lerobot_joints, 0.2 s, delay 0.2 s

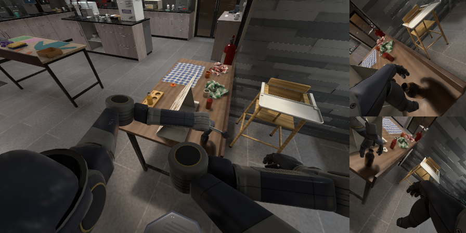R joints -55 78 94 133 -42 -87 -78, 391 -240 985, 0 0 -100, 100 0 0, 75, tips 15 2 125, 21 91 125, 4 92 125, -12 93 122, -28 93 108. L joints 19 77 -100 84 43 -59 66, 556 5 893, 0 1 -100, -97 25 0, 75, tips 15 -2 125, 24 -92 126, 6 -91 125, -10 -41 66, -22 -39 59. Torso joints 602. Base. Head 20 46. Camera 110 28 1465, 65 24 -72, 34 -94 0
{"right_j1.pos": -54.7, "right_j2.pos": 78.1, "right_j3.pos": 94.3, "right_j4.pos": 133.1, "right_j5.pos": -42.2, "right_j6.pos": -87.1, "right_j7.pos": -77.7, "right_grip.pos": 78, "right_thumb_x.pos": 15.2, "right_thumb_y.pos": 1.8, "right_thumb_z.pos": 124.8, "right_index_x.pos": 21.3, "right_index_y.pos": 91.4, "right_index_z.pos": 125.4, "right_middle_x.pos": 4.0, "right_middle_y.pos": 91.7, "right_middle_z.pos": 125.3, "right_ring_x.pos": -12.5, "right_ring_y.pos": 92.7, "right_ring_z.pos": 121.8, "right_little_x.pos": -28.0, "right_little_y.pos": 93.3, "right_little_z.pos": 107.8, "left_j1.pos": 19.3, "left_j2.pos": 76.6, "left_j3.pos": -100.4, "left_j4.pos": 83.9, "left_j5.pos": 43.1, "left_j6.pos": -59.3, "left_j7.pos": 65.6, "left_grip.pos": 78, "left_thumb_x.pos": 15.2, "left_thumb_y.pos": -1.9, "left_thumb_z.pos": 124.6, "left_index_x.pos": 23.9, "left_index_y.pos": -91.7, "left_index_z.pos": 125.7, "left_middle_x.pos": 6.4, "left_middle_y.pos": -91.5, "left_middle_z.pos": 125.1, "left_ring_x.pos": -9.7, "left_ring_y.pos": -40.7, "left_ring_z.pos": 65.8, "left_little_x.pos": -21.6, "left_little_y.pos": -39.0, "left_little_z.pos": 59.5, "t1.pos": 602.5, "forward.pos": 0.0, "left.pos": 0.0, "turn_left.pos": 0.0, "pan.pos": 20.1, "tilt.pos": 45.9}

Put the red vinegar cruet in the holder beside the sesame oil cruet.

{"right_j1.pos": -54.7, "right_j2.pos": 78.1, "right_j3.pos": 94.3, "right_j4.pos": 133.2, "right_j5.pos": -42.2, "right_j6.pos": -87.0, "right_j7.pos": -77.8, "right_grip.pos": 78, "right_thumb_x.pos": 15.1, "right_thumb_y.pos": 0.9, "right_thumb_z.pos": 124.0, "right_index_x.pos": 21.3, "right_index_y.pos": 91.3, "right_index_z.pos": 125.4, "right_middle_x.pos": 4.0, "right_middle_y.pos": 91.5, "right_middle_z.pos": 125.3, "right_ring_x.pos": -12.5, "right_ring_y.pos": 93.3, "right_ring_z.pos": 121.7, "right_little_x.pos": -27.9, "right_little_y.pos": 93.9, "right_little_z.pos": 107.4, "left_j1.pos": 18.7, "left_j2.pos": 73.0, "left_j3.pos": -102.6, "left_j4.pos": 81.0, "left_j5.pos": 39.4, "left_j6.pos": -56.2, "left_j7.pos": 66.8, "left_grip.pos": 78, "left_thumb_x.pos": 15.1, "left_thumb_y.pos": -2.1, "left_thumb_z.pos": 124.6, "left_index_x.pos": 23.9, "left_index_y.pos": -91.9, "left_index_z.pos": 125.6, "left_middle_x.pos": 6.3, "left_middle_y.pos": -91.6, "left_middle_z.pos": 125.1, "left_ring_x.pos": -9.8, "left_ring_y.pos": -40.7, "left_ring_z.pos": 65.9, "left_little_x.pos": -21.0, "left_little_y.pos": -39.2, "left_little_z.pos": 58.8, "t1.pos": 602.6, "forward.pos": 0.0, "left.pos": 0.3, "turn_left.pos": 0.0, "pan.pos": 20.1, "tilt.pos": 45.9}
